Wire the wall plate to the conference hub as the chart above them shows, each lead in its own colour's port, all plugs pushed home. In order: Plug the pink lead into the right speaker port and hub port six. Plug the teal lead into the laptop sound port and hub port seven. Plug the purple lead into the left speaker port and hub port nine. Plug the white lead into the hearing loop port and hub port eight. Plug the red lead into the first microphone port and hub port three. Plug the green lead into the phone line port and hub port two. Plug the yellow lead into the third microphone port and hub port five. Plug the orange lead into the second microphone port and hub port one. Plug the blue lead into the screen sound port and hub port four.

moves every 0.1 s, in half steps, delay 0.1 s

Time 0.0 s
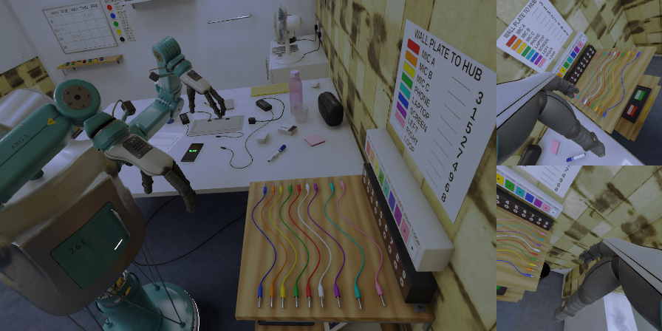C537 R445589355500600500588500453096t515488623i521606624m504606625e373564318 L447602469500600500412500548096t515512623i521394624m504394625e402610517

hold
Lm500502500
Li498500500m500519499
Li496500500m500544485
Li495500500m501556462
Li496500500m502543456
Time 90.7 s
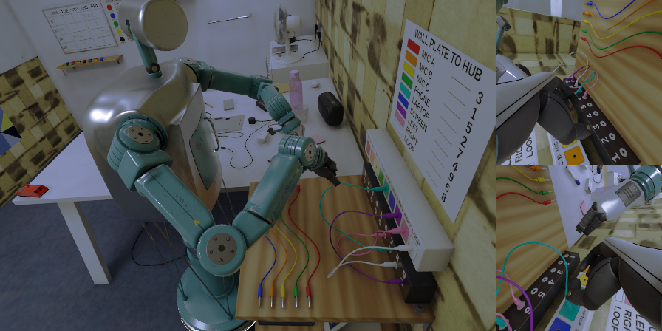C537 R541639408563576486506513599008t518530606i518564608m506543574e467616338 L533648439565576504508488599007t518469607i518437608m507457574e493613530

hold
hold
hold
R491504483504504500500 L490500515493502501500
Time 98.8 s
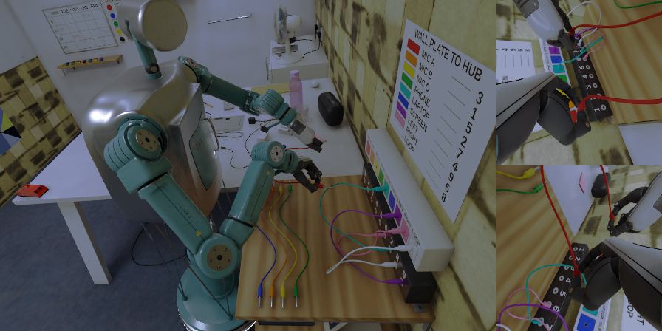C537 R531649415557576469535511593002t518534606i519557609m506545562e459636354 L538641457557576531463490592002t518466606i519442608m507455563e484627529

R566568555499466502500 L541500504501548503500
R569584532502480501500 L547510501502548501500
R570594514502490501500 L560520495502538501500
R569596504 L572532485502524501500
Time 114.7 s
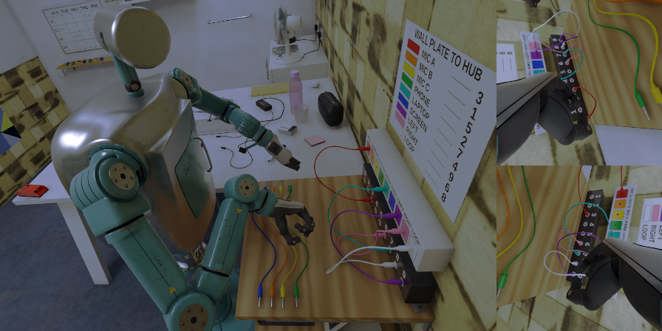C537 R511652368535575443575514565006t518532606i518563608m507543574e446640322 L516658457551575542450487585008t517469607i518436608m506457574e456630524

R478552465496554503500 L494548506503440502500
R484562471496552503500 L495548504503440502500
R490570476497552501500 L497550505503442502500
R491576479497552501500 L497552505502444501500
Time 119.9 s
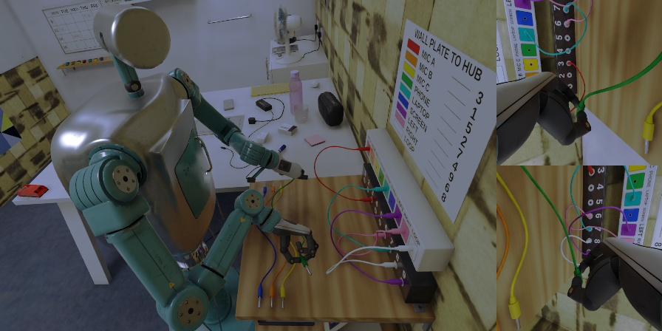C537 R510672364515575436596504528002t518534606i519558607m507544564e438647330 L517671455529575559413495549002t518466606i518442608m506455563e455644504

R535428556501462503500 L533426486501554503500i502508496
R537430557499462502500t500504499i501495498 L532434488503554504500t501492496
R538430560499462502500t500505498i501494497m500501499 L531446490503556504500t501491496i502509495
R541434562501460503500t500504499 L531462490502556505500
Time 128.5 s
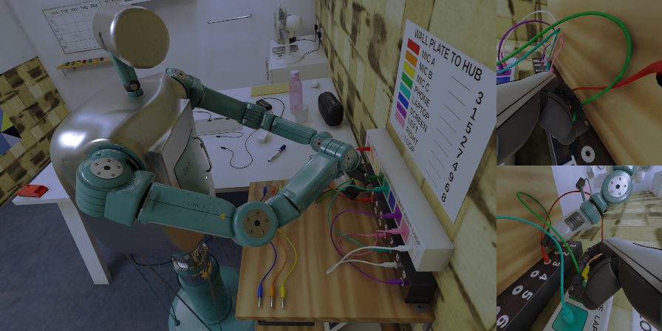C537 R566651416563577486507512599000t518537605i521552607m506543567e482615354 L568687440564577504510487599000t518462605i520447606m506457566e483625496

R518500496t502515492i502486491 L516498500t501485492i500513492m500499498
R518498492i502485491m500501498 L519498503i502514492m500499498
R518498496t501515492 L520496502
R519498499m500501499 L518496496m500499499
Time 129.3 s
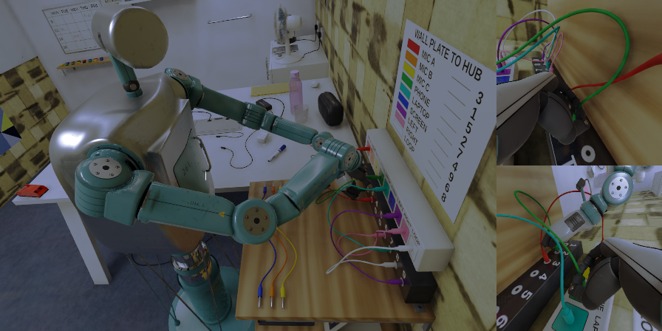C537 R567651416563577487506512599000t519538604i520551605m506545563e482615355 L569687440564577503510487599000t518462604i519447605m506455562e484625494

R525500496 L524498497
R527498492 L527496501
R529498493 L530496500
R527498497 L525498496
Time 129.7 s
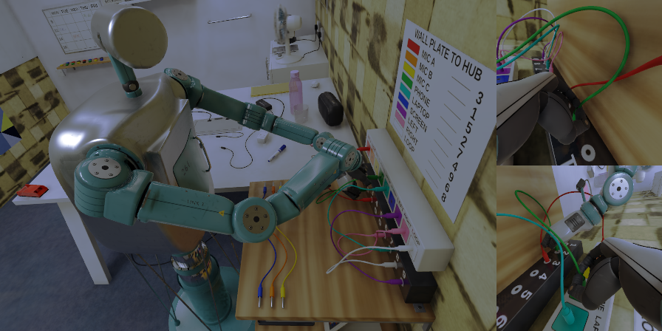C537 R567651416563576486506512599000t519537604i520551605m506545563e483614355 L570687440564576503510487599000t518462604i519447606m506455562e484625493

R520498497 L520496497
R521496496 L521496500
hold
L519496499
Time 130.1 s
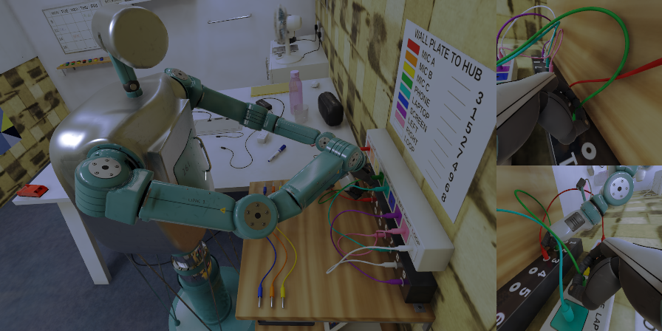C537 R569651416563577486506512599000t519537604i520551605m506545563e483613357 L571687440564577503510487599000t518462604i520447605m506455562e485624491

R511496497 L512494500
R505494496 L506494501
R505494496 L504494500
hold
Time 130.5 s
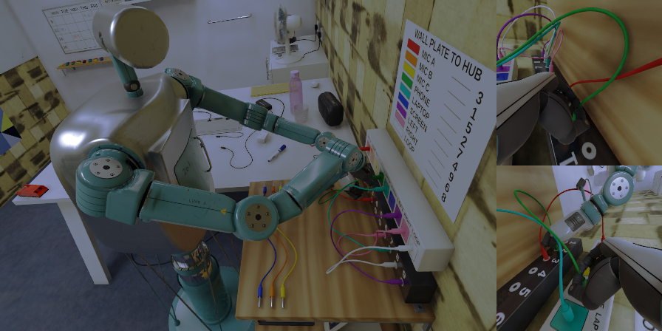C537 R569651416563576486506512599000t519537604i520551606m506545563e483614356 L571687440564576503510487599000t518462604i519447606m506455562e485625492

hold
R505496498i503486491 L504496500t502485492
R504496497t501511495i502492495m500500502 L503496499t501490495i502509495m500501503
Rt500501500i500503499m500499504 Lt500499499i500498499m500502507
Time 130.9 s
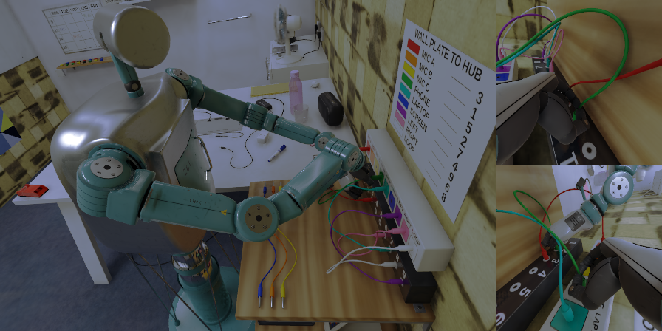C537 R569651416563576486507512599000t519537605i520551606m506545563e483614356 L571687440565576503510487599000t518462605i519447607m506455562e484625493

R501494498t499494503i498511501m500499510 L500494500t500506502i499491501m500501510
R496488500t499493503i498512501m500499506 L493484501t500508503i499489501m500500505
R490484501t499493503i498511502 L479472500t500508503i499491501m500500502
R478480502t499497500i499504501m500500502 L460456503t500504500i499496500m500500502e487490561
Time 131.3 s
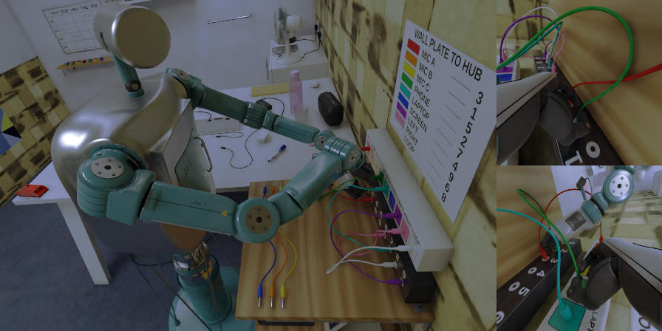C537 R569650416563576486507512599003t518533607i518560607m506543571e483614355 L571685440565576503510487599003t518466606i518440607m506457571e484625495

R467474502t500500499 L446438507t500500499i499500500m500500504
R455472498i500498500m500500503 L434426511i500501500
R447470496500502500500 L427418512
R441474495 L424414513
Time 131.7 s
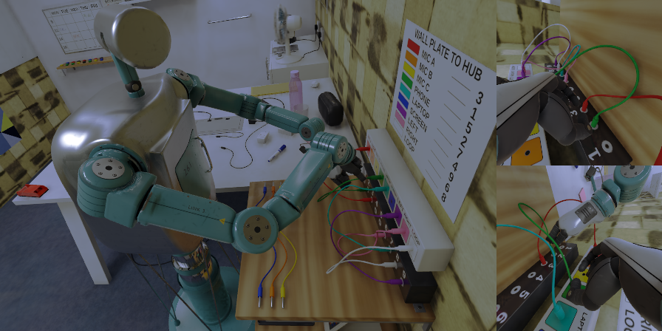C537 R560644416563576486507512599007t517531607i518564608m506543573e482616350 L558671442565576504509487599008t518469606i518436608m506457574e480622509

R442478493 L426414514
R449484492 L433424513499498502500
R458488493 L443434512
R469492494 L456452510
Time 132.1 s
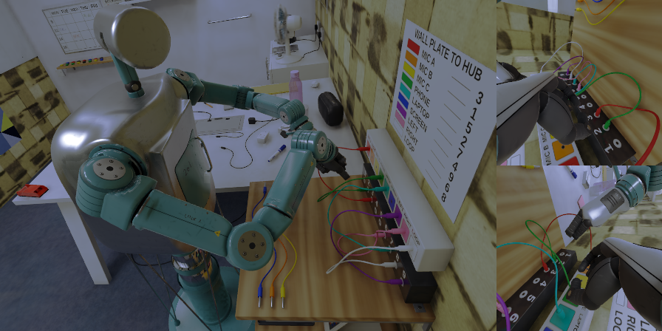C537 R549640414563576486508512599007t518531606i518563608m507543574e479619343 L543653444565576504509488599007t518469606i518437608m506456574e474617522

R479494497 L471466507
R489498499 L486484504
hold
hold
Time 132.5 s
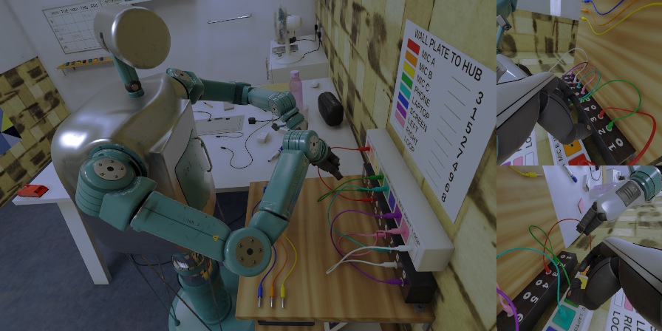C537 R545639414563576486508512599007t518531606i518563608m507543574e477620341 L537647446564576504509488599007t518469606i518437608m506456574e472614526

hold
hold
R501498503
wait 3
B496500500
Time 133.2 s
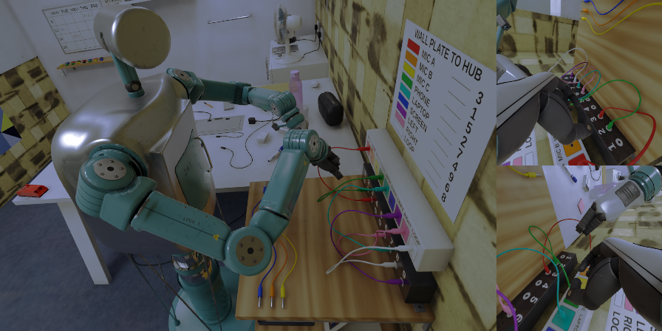C537 R545638414563576486508512599007t518531606i518563608m507543574e478620341 L537647446564576504509488599007t518469606i518437608m506456574e472614526

B484498501
B472496503
B469496503
B478497502
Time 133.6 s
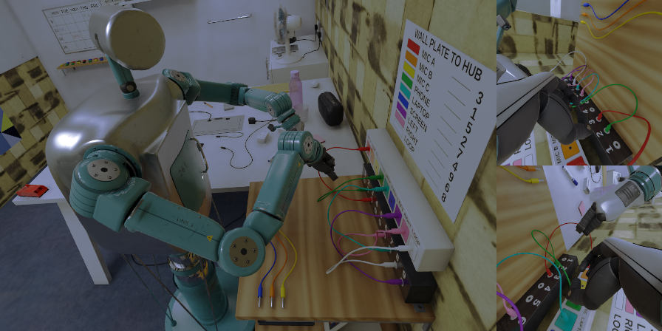C537 R539639414563577486507512599007t518531606i518563608m507543574e472620341 L532648446564577504508488599007t518469606i518437608m506456574e465614526

hold
hold
hold
hold
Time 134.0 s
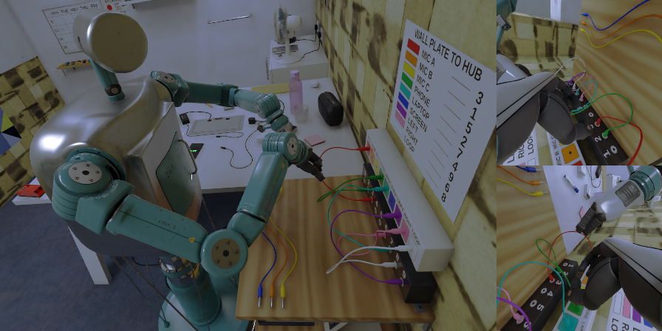C537 R533639414563576486507512599007t518531606i518563608m507543574e466620341 L525648446564576504508488599007t518469606i518437608m506456574e459614526

hold
hold
hold
hold
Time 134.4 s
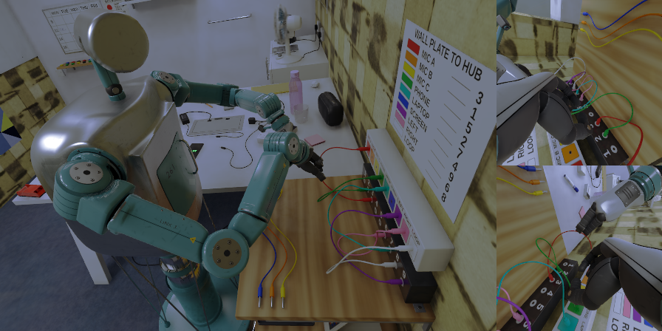C537 R533638414563576486507512599007t518531606i518563608m507543574e466620341 L525647446564576504508488599007t518469606i518437608m506456574e459614526

hold
R490502485500506500500 L486500508497494501500
R477506467503514499500 L470500520494484499500
R460512444505524498500 L453504531492474498500
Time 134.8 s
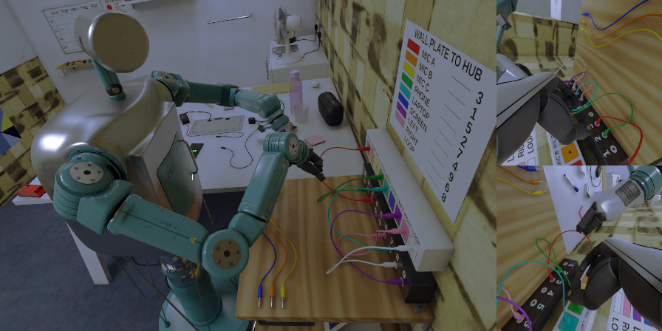C537 R532639413563576485508512599007t518531606i518563608m507543574e466621340 L524647447564577505506489599007t518469606i518437608m506456574e458614527

R448514425505532498500 L444508535491464500500
R439520409505538498500 L444516535491456500500
R434524404505544498500 L449522531495450497500
R431528402504550497500 L458530522499448497500
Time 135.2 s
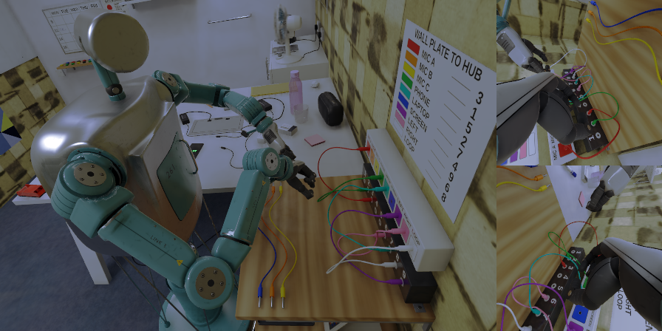C537 R522642398560576475530508595007t518531606i518563608m507543574e456628329 L513649454562577516482495598007t518469606i518437608m506456574e448616533

R434532401502554497500 L470534517501446498500
R440540407501556498500 L477538512503446499500
R445546414498558499500 L483540509504446500500
R453550428497558501500 L490542506505446503500
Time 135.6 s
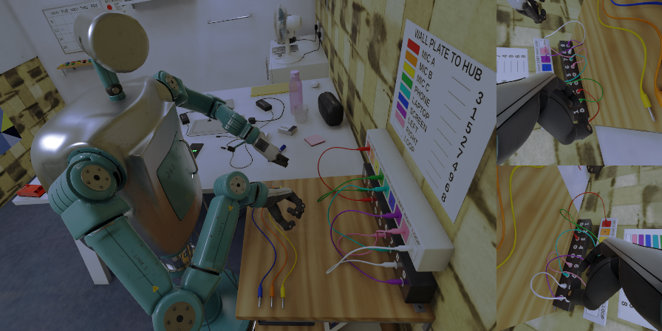C537 R507649377548576457563504578007t518531606i518563608m507543574e440635319 L506656459553576538446496584007t518469606i518437608m506456574e442628528

R461554439496558503500 L495546502507448504500
R473560453493558505500 L497548501509448505500
R480564466493558508500 L497550501508448507500
R485568473494558510500 L499550502505448507500
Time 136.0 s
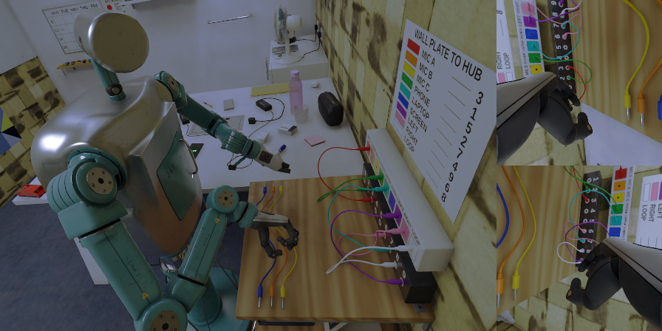C537 R498660363525576439589507545007t518531606i518563608m507543574e431641321 L503666461531575558418491556007t518469606i518437608m506456574e441640512

R489570475494556510500 L499552502503450506500
R491572479495552509500 L499552502503454506500
R492570482498544508500 L499552502504462505500
R495560488499528506500 L501546503503476504500
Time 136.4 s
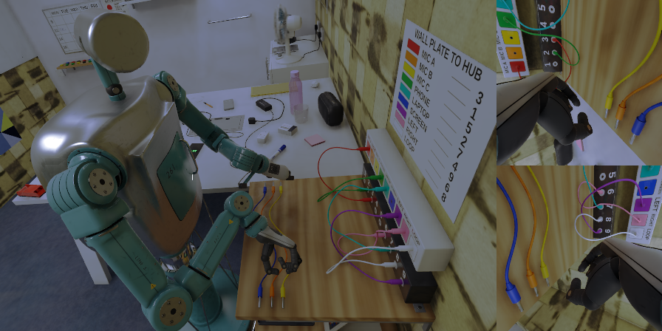C537 R494673357496574433599514509007t518531606i518563608m507543574e430647332 L502676462507574567405485526007t518469606i518437608m506456574e442647497

R497546494500514504500 L502536501501488503500e501502487
R499524497500506500500 L500520500e502500497
L500508500e502500501
R500502500 L500502500498500499500
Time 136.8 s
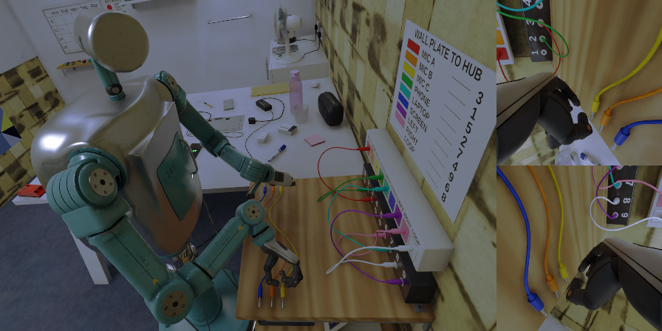C537 R493684355480573435598518490007t518531606i518563608m507543574e429648336 L502684462494573568402482510007t518469606i518437608m506456574e442648493

R500500500
L500500500500500500500
hold
hold
hold
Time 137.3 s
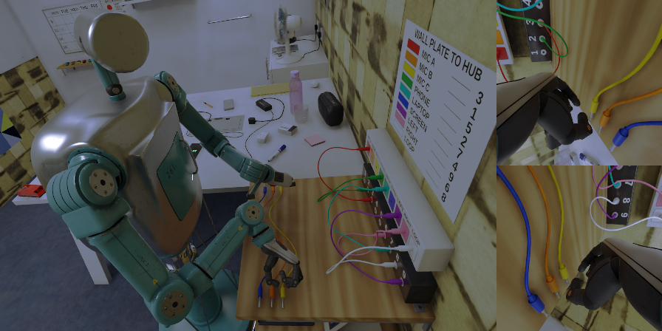C537 R493685355481573435598517490007t518531606i518563608m507543574e428649336 L502685462494573568402483510007t518469606i518437608m506456574e442648493

R501500498
hold
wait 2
R499512502 L500512500500498500500
R501524503 L500524500
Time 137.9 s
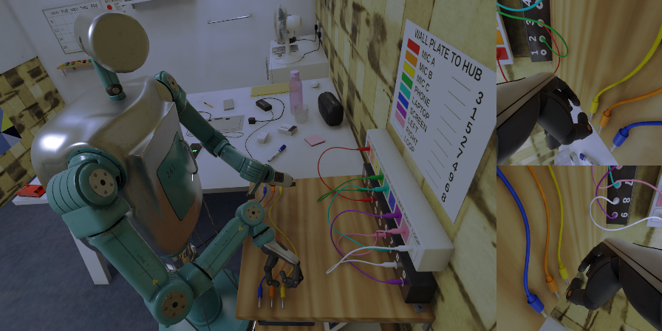C537 R493685355481573435598517490007t518531606i518563608m507543574e429649336 L502685462494573568402483510007t518469606i518437608m506456574e442648493

R499530502 L498528499
R499528502 L498526499
R499520502 L500520500
R503512499 L503514499
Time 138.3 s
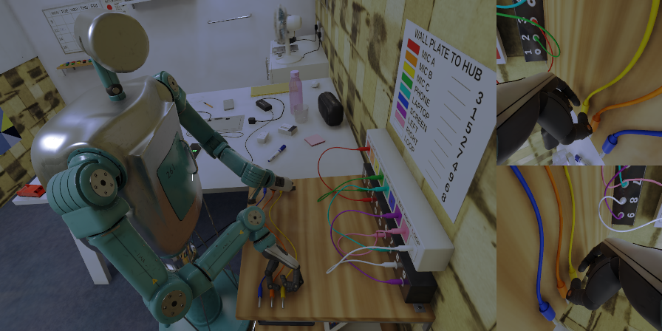C537 R493691355481573435598517490007t518531606i518563608m507543574e427649337 L501691462493573568402483509007t518469606i518437608m506456574e441649492

R513508498499500493500 L512508500499500493500
R523506497500500484500 L522506498498500483500
R526504498497500480500 L526504498497500480500
R522504498497500480500e505496496 L523504499499500481500
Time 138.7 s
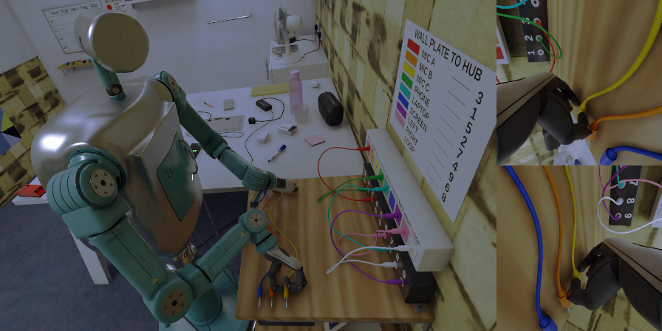C537 R495692355485574435599512490007t518531606i518563608m507543574e427649338 L504692462497574567401488509007t518469606i518437608m506456574e440649492

R514504499 L514506499500500488500
R505504498
R500504500
Ri500501500
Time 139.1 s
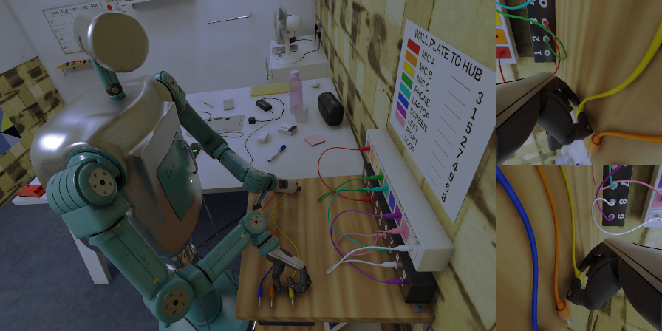C537 R499693355491574434599503490007t518531606i518562608m507543574e428649337 L507693462504574567400497509007t518469606i518437607m506456574e440649492

Rt500502500i500498500 L500502500t500498500i500502500
Rt500504500i500496500 Lt500496500i500504500
Rt500504500
Rt500504500i500495500 L500502500500500500500t500497500i500505500
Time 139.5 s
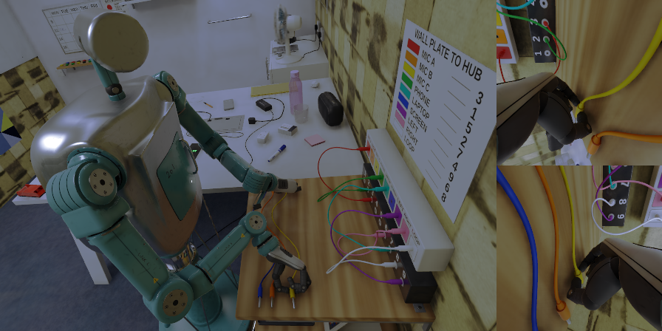C537 R499693355491574434599503490004t517533607i518561607m507543574e428649337 L508693462504574567400497509004t517467606i518439607m506456574e440649492

Rt500498500i500498501 Lt500498500i500504500
Rt501501499i501497499 Lt500501499i500501499
Rt501504497i501495497m500500497 Lt501498498i501503498m500500498
Rt501508496i501493496 L497504501t501495496i501506496m500500497
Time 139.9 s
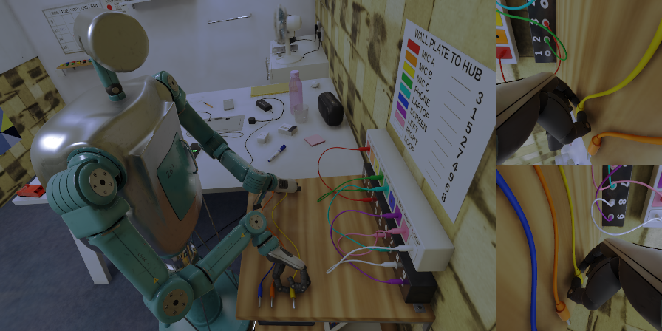C537 R499693355491574434599502490003t517533607i518559608m507543574e428649337 L508693461504574567400498509002t517466607i518440608m506456574e440649492

Rm500500497 Lt501493497i501507497
Rt501507497i502492497m500500497 Li501508497m500500497
Rm500500497 Lm500500497
Rm500500497 Lt500493497m500500497
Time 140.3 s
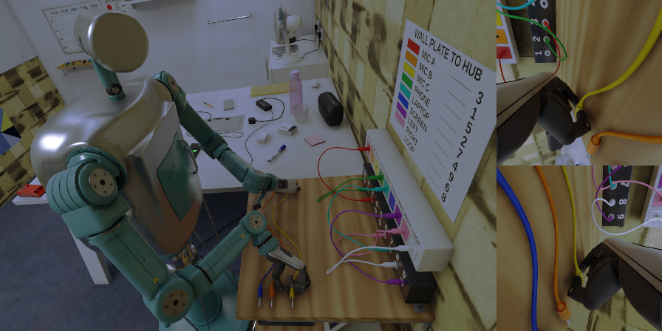C537 R499693355491574434599503490001t518535606i518559607m507543570e428649337 L507693461504574567400498509001t518465605i518441607m507456571e440649492

Rt500508497i501491496m500500497 Lm500500497
Lm500500497
Rt500508496m500500497
Lm500500497
R498500499 L499498502
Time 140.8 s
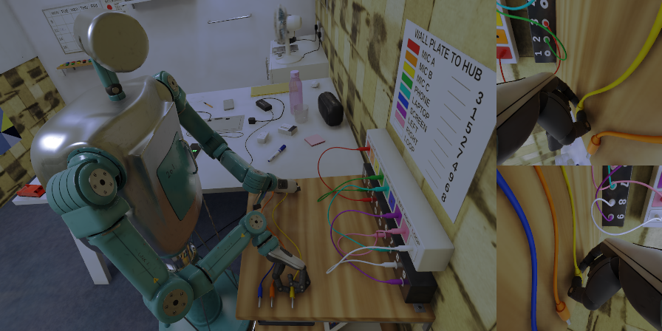C537 R499693355491574434599502490001t518535606i518558608m507544566e428649337 L507693461504574567400498509001t518465606i518441607m507456567e440649492

R497484501500498500500m500501498 L500482500
R498464503500494500500 L499462497500506500500t500494498i501507497m500499498
R498444512501480503500t500505497i501494496 L498442487499520502500t500497499i501504498
R501430523501466503500t500503499i500496498m500501499 L497430476501534503500
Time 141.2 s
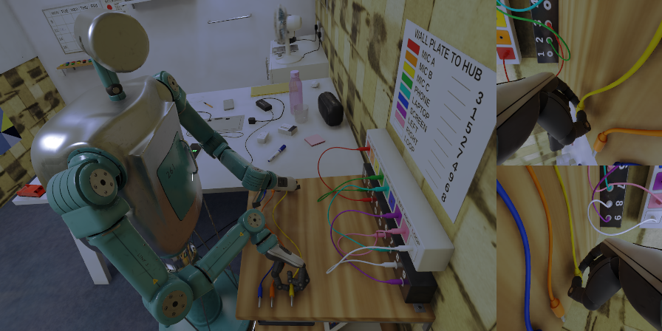C537 R499689355493574434600502492001t518535606i518558608m507544563e428649336 L507689461505574567401497511001t518465606i518441608m507456564e441649493

R503428531501456503500t500504498i501495497 L502422464501546503500e522480535
R509432537501450503500i501494497 L509420459501552503500t501496498i501505497e532476534
R516432541500446504500t500506497i501494496 L518416455500552504500t501495498e540474522
R520428543500446504500t501507497i502493496 L524412452500550504500t501494497i501506496e546472512
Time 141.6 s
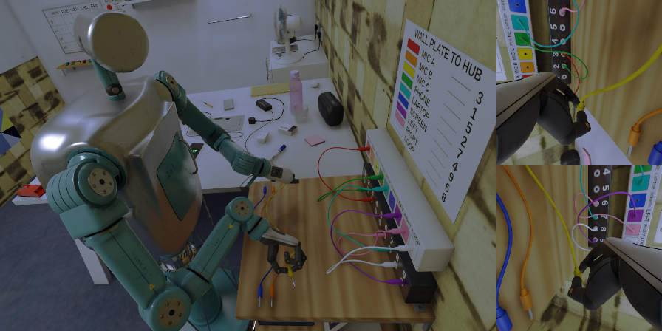C537 R500674361512575435597504522002t518535606i518558608m507545562e429646329 L508673454524575562409496541002t518465606i519442608m507455563e445645499

R524426543500446504500t501508496i502492495 L529410452501548503500t500493497i501507496e553468504
R525430541500446504500 L532414451501548503500t500492496i501508496e555464501
R526438540501448503500i501491495 L534422450500550504500
R526450540501448503500 L534432450500552504500
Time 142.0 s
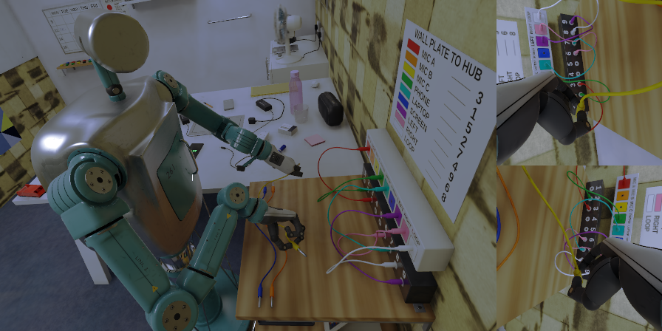C537 R506659371534575444580508559002t518535606i519558608m507545562e437640323 L515654443543575550430493571002t518465606i518442608m507455563e455638501

R527462538500446504500 L534448450503554504500
R525472537498446503500 L535460453503554504500
R524480534499446502500 L535472453501554503500
R524488534499446502500 L532482454501554503500
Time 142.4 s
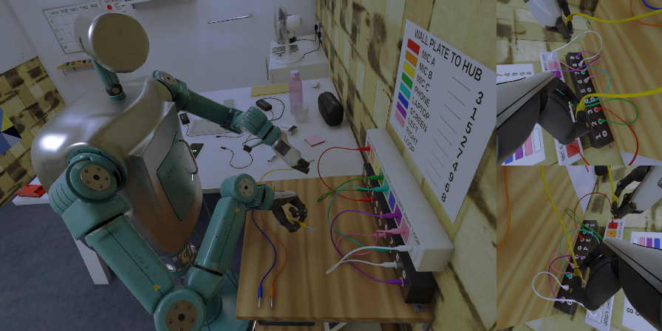C537 R512650380552576460551510585002t518535606i518558608m507545562e443633319 L523642432557576531463490592002t518465606i518442608m507455563e465630501

R524494531498450503500 L530490459502550501500
R519498527498456503500 L527494464502544501500
R514498519499466502500 L520498472502534501500
R509500512500478500500 L512500482502524501500
